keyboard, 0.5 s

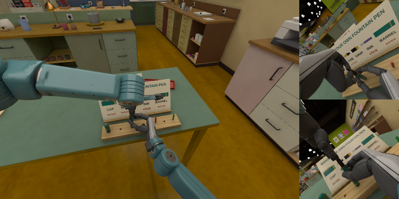R -79 439 339, -90 10 43, 42 -10 90, 10, tips 17 37 125, 22 62 127, 5 60 129. L -83 395 344, -2 100 -2, 44 0 -90, 0, tips 17 -35 106, 19 -56 108, 6 -44 67. Base. Head -6 43. Camera 521, 0 68 73, 100 0 0

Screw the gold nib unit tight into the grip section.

R> x10 L> d1 w1 k1 e54 l1 middle 0 0 -3
